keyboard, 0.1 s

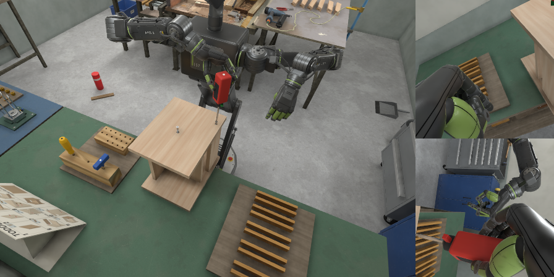R 72 497 649, 25 69 -68, 93 3 37, 36, tips 13 18 124, 20 69 125, 3 70 125, -13 71 121, -28 88 110. L 270 621 634, -22 97 7, 34 1 94, 0, tips 21 -44 80, 18 -48 125, 7 -44 74, -10 -40 67, -22 -39 59. Base. Camera 1778, 4 77 64, 100 -6 0

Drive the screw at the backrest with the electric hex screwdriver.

R> f2 x15 thumb 1 0 -1
